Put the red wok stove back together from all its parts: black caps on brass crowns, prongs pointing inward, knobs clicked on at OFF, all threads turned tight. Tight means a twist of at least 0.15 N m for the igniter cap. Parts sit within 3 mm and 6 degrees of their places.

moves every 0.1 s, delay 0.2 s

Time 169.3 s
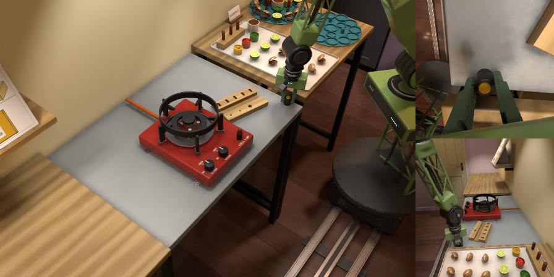C546 R582793582500600500405500531028e619620589

R483477480500488500500
R478477473500485500500
R476479470500483500500
R474482469500482500500
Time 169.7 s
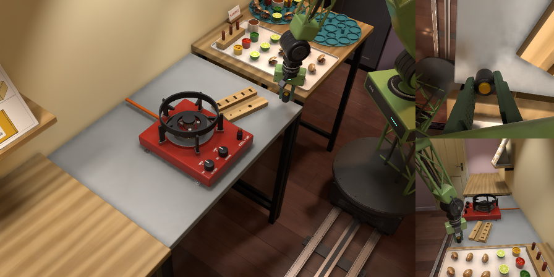C546 R578784577500600500402500521028e626616588

R474483469500482500500
R474485469499482500500
R474486469499482500500
R474487469500482500500
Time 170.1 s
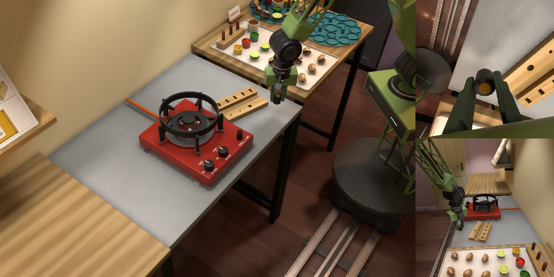C546 R567775563500600501400500494028e628616582

R474488469500482501500
R474488470499483501500
R475489470499483500500
R475491469500482500500
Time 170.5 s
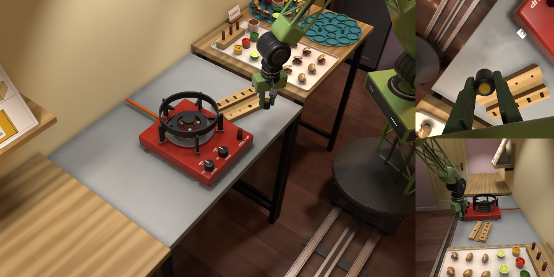C546 R555769549500600500406500466028e626619575

R474492469500482501500
R474493469500482501500
R475496470500483500500
R477499472500485500500
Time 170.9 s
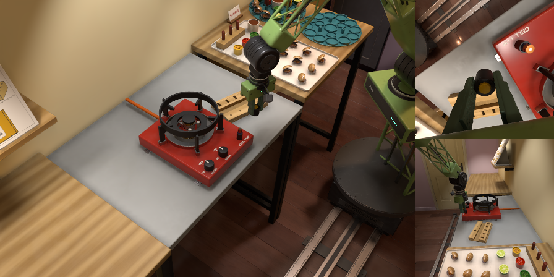C546 R544765536500600500419500442028e621623569

R480503477499487500500
R487506484499491500500
R493508492500495500500
R498505497
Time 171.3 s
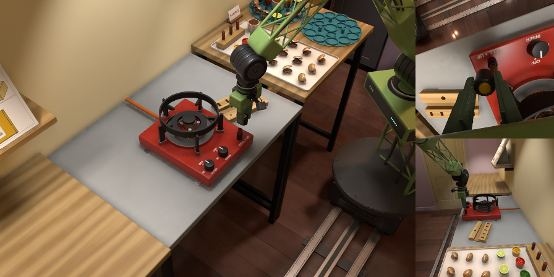C546 R533764524500600500435500424028e615629562

hold
hold
hold
R500506500
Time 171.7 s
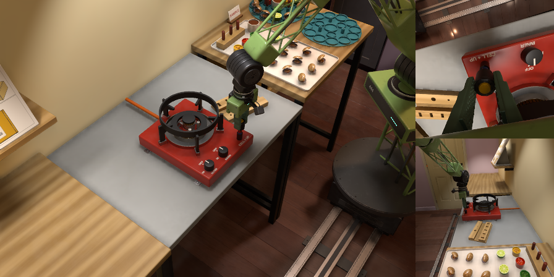C546 R532766521500600500438501421028e613631560

R500512500
R499515500
R499513500
R500510500
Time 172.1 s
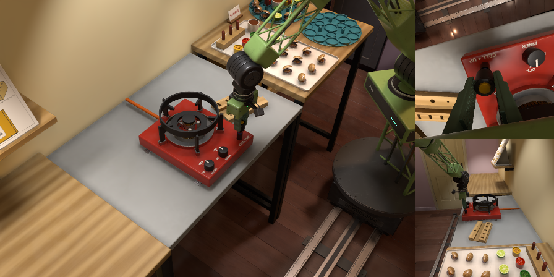C546 R532769521500600500438501421028e612632560

R500507500
hold
R500501500
hold
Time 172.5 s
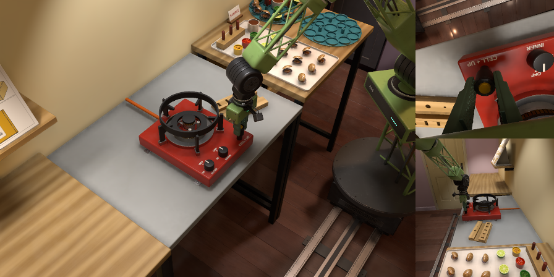C546 R532774521500600500438500421028e610634559

hold
R500501500500516500500
R500501500500533500500
R500501500500539500500
R500501500500540500500
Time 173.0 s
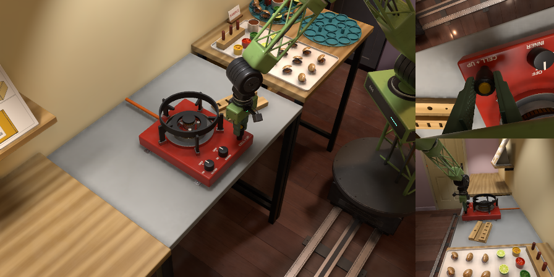C546 R532774521500600500431500428028e610634559

R500501500500540500500
R500501500500539500500
R499501500500539500500
R499501500500540500500
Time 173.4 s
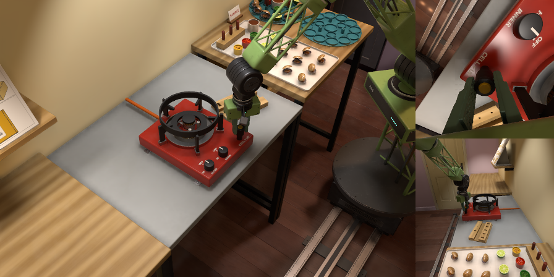C546 R532774521500600500402500480028e610634559

R499501500500540500500
R499501500500539500500
R499501500500539500500
R499501500500540500500
